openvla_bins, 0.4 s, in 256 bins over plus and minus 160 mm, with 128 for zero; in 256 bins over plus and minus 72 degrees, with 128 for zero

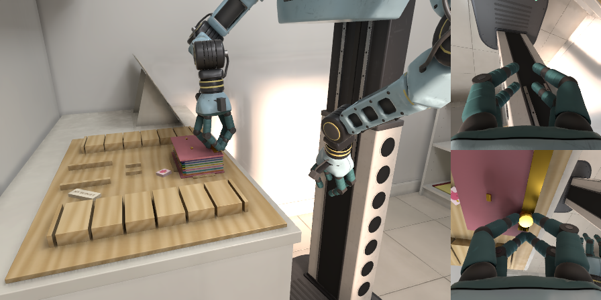R -22 -15 808, 8 95 29, 87 -21 45, 15, tips 19 -15 129, 19 16 130, -19 4 130, -19 -4 130. L 281 91 841, 13 67 73, -63 -51 58, 19, tips 19 18 131, 19 -18 131, -19 -18 131, -19 18 131. Base. Camera 1140, -2 -94 -34

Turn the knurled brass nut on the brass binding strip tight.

125 128 127 129 145 134 2 128 128 128 128 128 128 128 128 128 128 128 128 128 128 128 128 128 128 45 128 128 128 128 128 128 128 128 128 128 128 128 128 128 128
